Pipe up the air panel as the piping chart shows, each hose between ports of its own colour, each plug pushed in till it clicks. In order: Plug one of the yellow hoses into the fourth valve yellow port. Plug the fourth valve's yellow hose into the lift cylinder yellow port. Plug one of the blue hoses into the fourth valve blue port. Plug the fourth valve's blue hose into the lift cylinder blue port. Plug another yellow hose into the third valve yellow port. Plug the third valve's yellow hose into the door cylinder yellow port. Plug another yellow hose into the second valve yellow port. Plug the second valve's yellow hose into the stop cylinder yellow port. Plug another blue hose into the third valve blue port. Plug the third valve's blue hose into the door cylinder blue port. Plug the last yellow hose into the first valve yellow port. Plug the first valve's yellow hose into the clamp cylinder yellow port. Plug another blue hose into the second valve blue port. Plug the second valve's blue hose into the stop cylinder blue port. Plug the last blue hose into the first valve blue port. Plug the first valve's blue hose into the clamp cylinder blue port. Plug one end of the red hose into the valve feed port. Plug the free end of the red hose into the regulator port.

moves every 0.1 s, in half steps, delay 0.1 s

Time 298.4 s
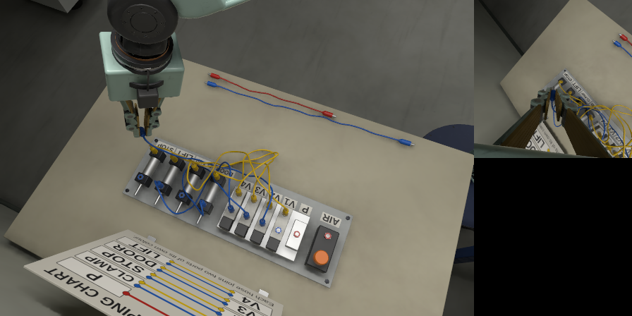C567 R435652331466594493591534525012e580553352

R465488473461514498500
R466496476459514497500
R470504480459514497500
R473514483460514496500
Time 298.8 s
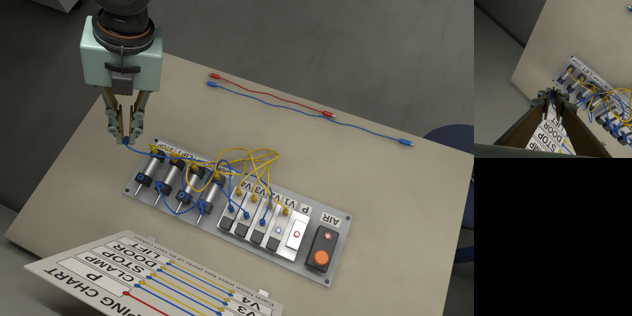C567 R428649325467590471594535503012e573568360

R478522486460514496500
R482530488459514493500
R485536493459514493500
R488544497460514491500
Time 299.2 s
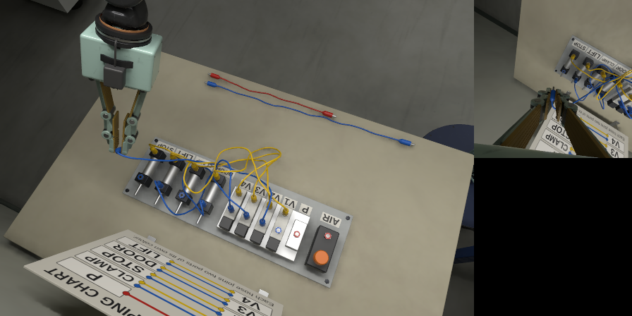C567 R424654323468583454595529486012e570577365

R489550498460512491500
R491558499460512491500
R493566500459512490500
R496576502462512489500
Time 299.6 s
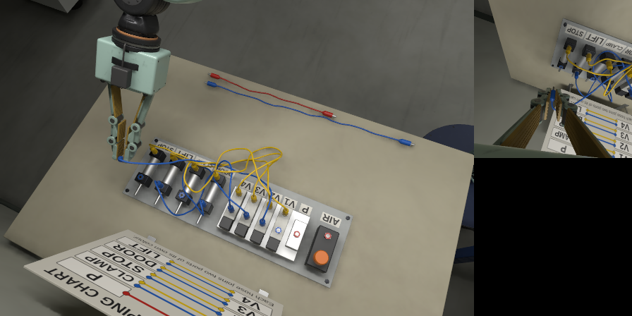C567 R422666322468569435594514469012e566591375

R498592503466512490500
R499596502472510492500
R497578501483508494500
R499550502491506496500
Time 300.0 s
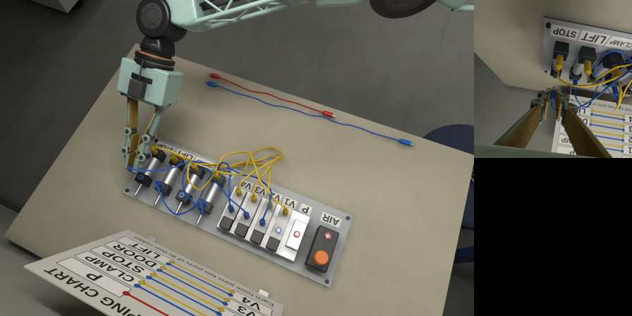C567 R422683323468559426592502461012e564604379

R502522501
hold
hold
hold
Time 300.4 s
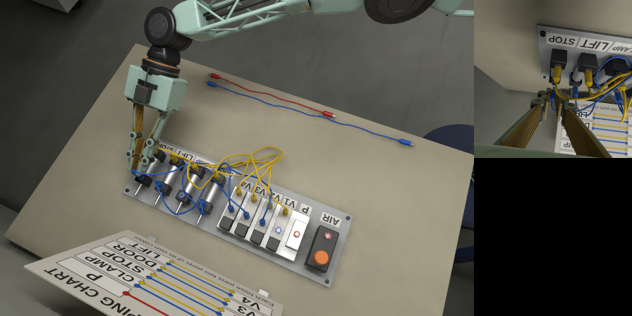C567 R422687323467557425591500459012e564608380

R500504500
R499510502
R499512502
R500512500
